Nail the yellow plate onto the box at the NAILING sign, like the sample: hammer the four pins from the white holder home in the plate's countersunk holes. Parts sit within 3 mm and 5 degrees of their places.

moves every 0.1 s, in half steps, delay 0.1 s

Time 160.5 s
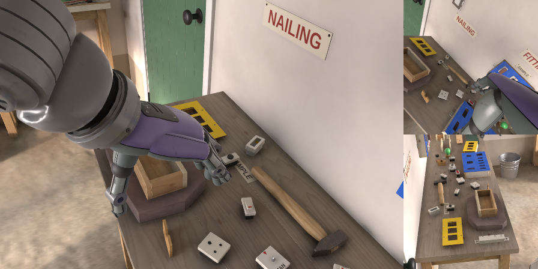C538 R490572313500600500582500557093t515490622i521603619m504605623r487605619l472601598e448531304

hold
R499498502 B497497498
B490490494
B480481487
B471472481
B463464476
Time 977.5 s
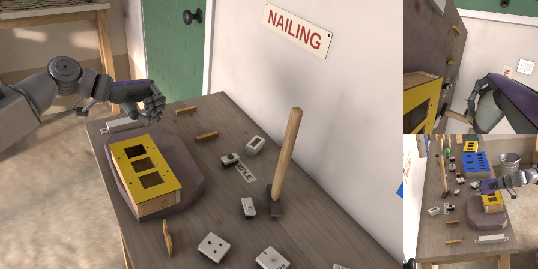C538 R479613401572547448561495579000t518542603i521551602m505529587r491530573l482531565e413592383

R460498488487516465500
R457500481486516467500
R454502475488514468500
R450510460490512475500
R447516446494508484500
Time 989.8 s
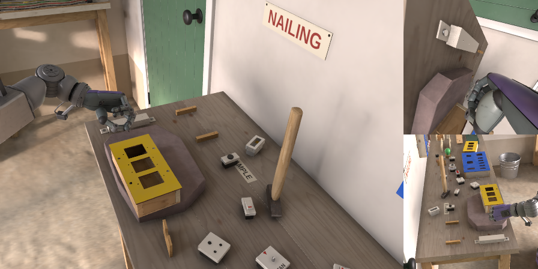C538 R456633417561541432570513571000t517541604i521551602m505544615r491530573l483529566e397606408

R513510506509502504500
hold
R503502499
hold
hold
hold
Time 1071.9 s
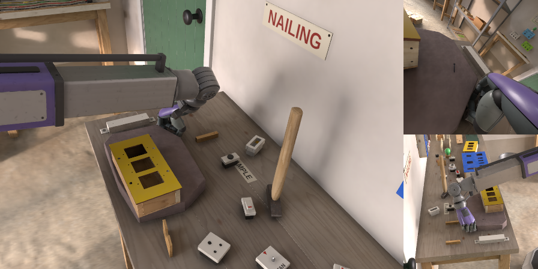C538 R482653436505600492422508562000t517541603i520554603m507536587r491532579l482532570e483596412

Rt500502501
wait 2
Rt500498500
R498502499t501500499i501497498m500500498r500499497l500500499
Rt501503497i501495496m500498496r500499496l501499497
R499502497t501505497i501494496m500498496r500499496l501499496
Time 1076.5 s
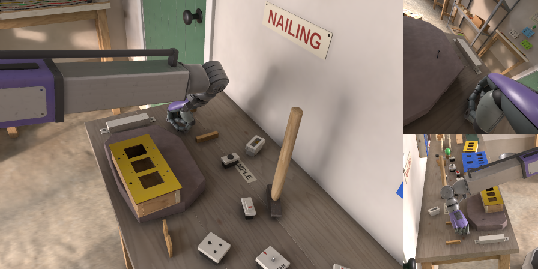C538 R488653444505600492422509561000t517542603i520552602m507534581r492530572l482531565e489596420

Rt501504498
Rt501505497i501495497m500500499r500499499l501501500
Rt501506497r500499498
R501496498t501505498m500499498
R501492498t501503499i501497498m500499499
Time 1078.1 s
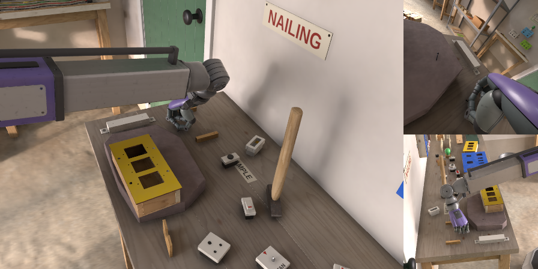C538 R489651444505600492422509561000t517542603i521551602m507534577r492529570l483531562e490594420

Rm500499500r500500498l501500501
Rm500500502r500501500
R499496497i500500499r500500501
R499486497502506501500t500499500i500502500m500501504r500501503l501500503
R499470497503512502500t500496501i499506502m500502507l500500505
R499444497508522503500t500494503i499508503m500503508r499501503l499501508
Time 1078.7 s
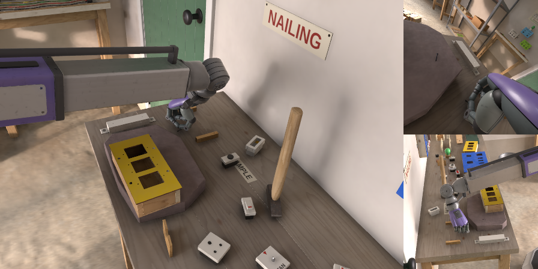C538 R489650444505600492422508562000t517540603i520553601m507533578r492530570l483531562e490593419

R499426497509532504500t500495501m500503507r499501503
R499424494509538504500r499501503
R499434494509538504500i499501500r500501503
R498456496506538502500t500501500i499500500l501501502
R498476496504540501500t500501500r500500502
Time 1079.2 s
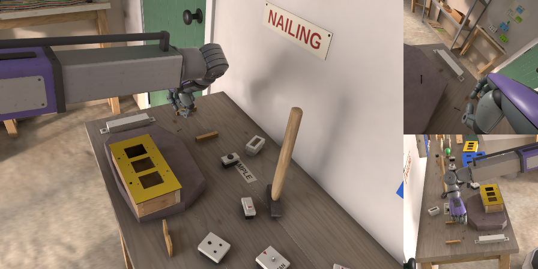C538 R488635444500600498441502581000t517535604i519561604m507537587r491531576l481531569e486582411

R498490496503540499500
R498496496501540498500
R497498498500540500500
R497498498500540500500
R498496496500540500500
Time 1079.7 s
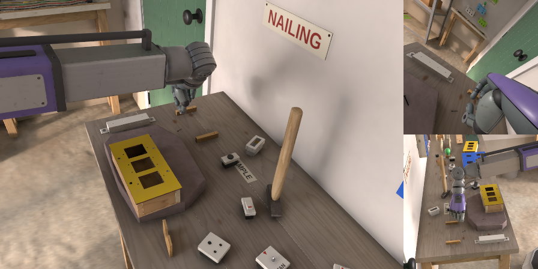C538 R488632443500600500472500596000t517535604i519561604m507537587r491532578l482532570e478579405

R498496496501540498500
R497498498501542498500
R495498497501540498500
R495498497500540500500
R498496496500540500500
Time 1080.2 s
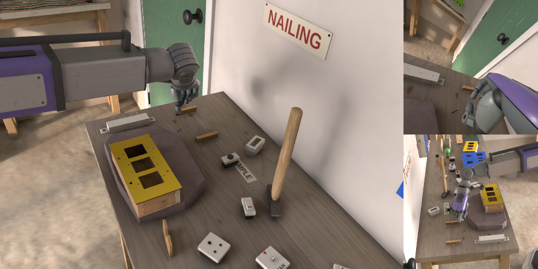C538 R488632443500600500507500600000t517535604i519561604m507537587r491532578l482532570e468579402

R498498496500540500500
R498498496501540498500
R497498498499540497500
R497496498498540499500
R497496498500540500500
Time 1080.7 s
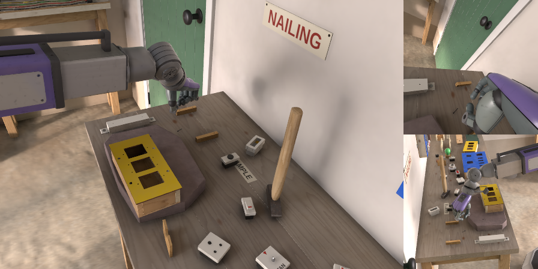C538 R487632443500600500541500591000t517535604i519561604m507537587r491532578l482532570e459579401

R498498496500540500500
R498498496501540498500
R497498498501542498500
R498498496500542500500
R498500496500540500500
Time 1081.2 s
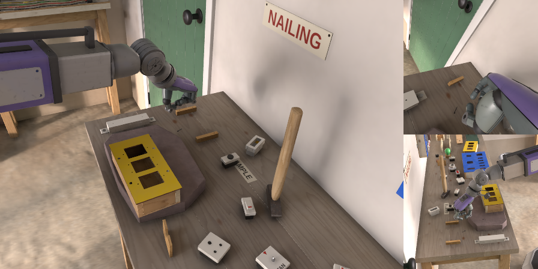C538 R487632443500600500569500572000t517535604i519561604m507537587r491532578l482532570e450578404

R499500497500540500500
R498502499500540500500
R498502499498542499500
R499502497498542499500
R500502500500540500500
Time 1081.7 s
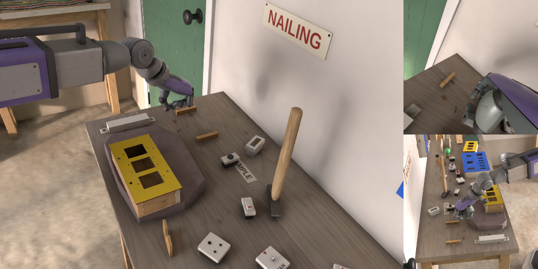C538 R486633442500600500590500544000t517535604i519561604m507537587r491532578l482532570e445579410

R501502498500540500500
R498502499500540500500
R499502497500542500500
R499502497500540500500
R501502498500540500500
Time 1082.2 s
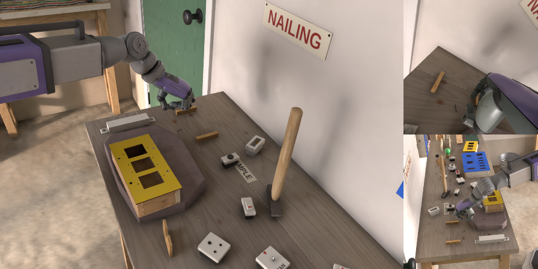C538 R486633442500600500600500510000t517535604i519561604m507537587r491532578l482532570e442580418

R501502498500540500500
R498502499500540500500
R498502499500540500500
R499502497500540500500
R501502498498540499500
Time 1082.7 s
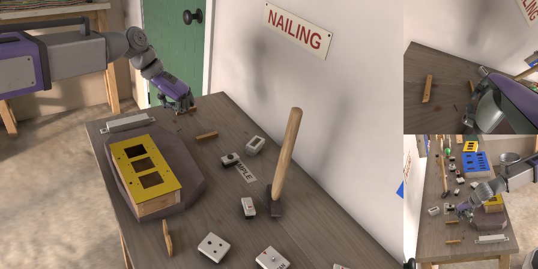C538 R486634443500600500597500475000t517535604i519561604m507537587r491532578l482532570e442581427

R499504497499540502500
R501514498502540504500
R501528496504538508500
R502546497507530512500
R502556497510522514500
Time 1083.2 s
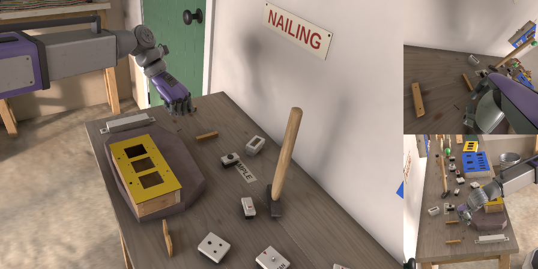C538 R486638442498600502583502444000t517535604i519561604m507537587r491532578l482532570e446583435

R502552497508516513500
R501538496508512510500
R501520496
hold
hold
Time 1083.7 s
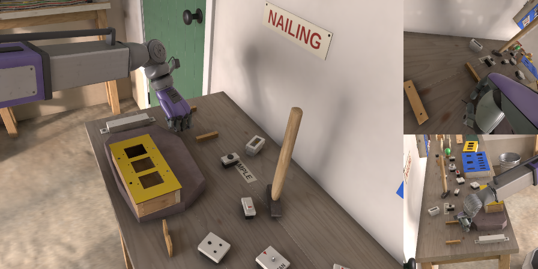C538 R487649442490599509574514434000t517535604i519561604m507537587r491532578l482532570e452591435

hold
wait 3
R498502499500502500500
R499508497500504500500
R499512497500504500500
R499512497500504500500
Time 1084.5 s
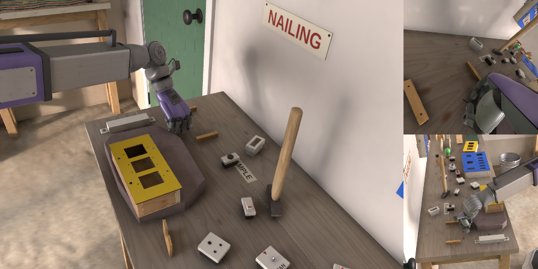C538 R486650442490599509573513433000t517535604i519561604m507537587r491532578l482532570e452591435

hold
hold
Rl500501501
hold
hold
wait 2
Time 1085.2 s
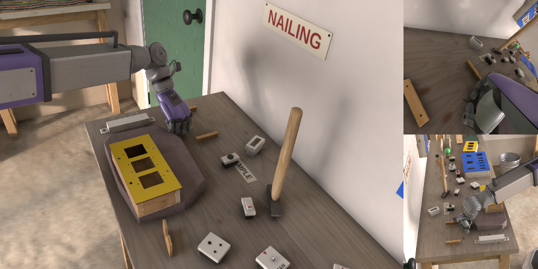C538 R487651442490599508572513432000t517536604i519561604m507537587r491532579l482532571e453593436

Rl501501502
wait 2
R497506498
R497510498
R497512498
R497514498
R497514498
hold
Rl499501502
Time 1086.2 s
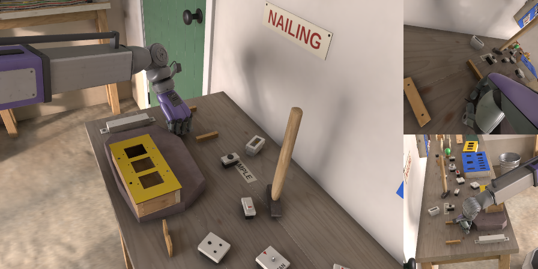C538 R487652443489599507572513432000t517536604i519560604m507537587r491532579l483532570e453593437

Ri500500501
Rl498501502
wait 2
R497502493
Ri499501502
hold
Rl498501502
hold
Ri499502502
Rl498501502
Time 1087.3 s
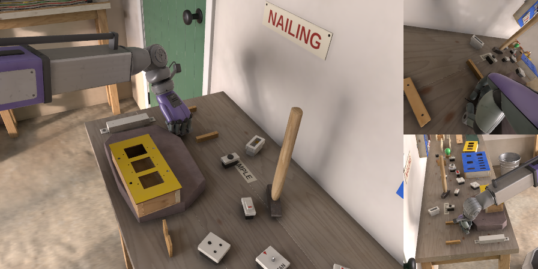C538 R486652443490599508572513432000t517536604i519559604m507537587r491532579l482532571e453594436

Ri499503502
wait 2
Rt500501499i500500501l501500500
Rt501503498i501497498m500499499r500499498l501500499
Rt501506497i501495497m500498496r500499496l501499496
Rt501507497i501494497r500499496l501499496
Rt500500501i500501501m500501501r500500501l499500502
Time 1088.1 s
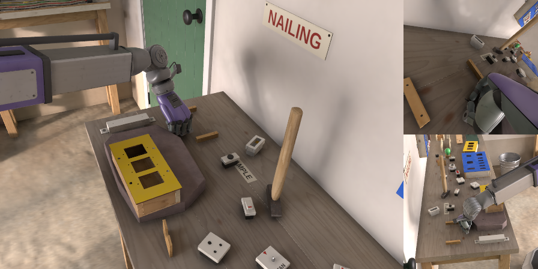C538 R487653442490599508572513432000t518540602i520555602m507535584r491531577l483532568e453594436

Ri499503502l499501503
Rt499497502l498501504
R498502496l498501504
Ri500501501r500500499l498501504
Ri500502501
Rl498501503
Ri499502502
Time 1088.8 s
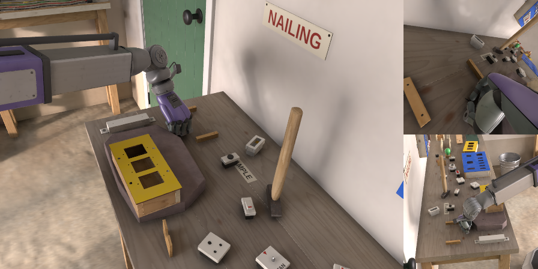C538 R486653443490599508572513432000t517538604i519557603m507537586r491531579l482532571e453594436

Rl498501503
Rt500501500i499500501l499501501
Rt500505500i500496500l500501500
R496502495l501500499
hold
R496502495
hold
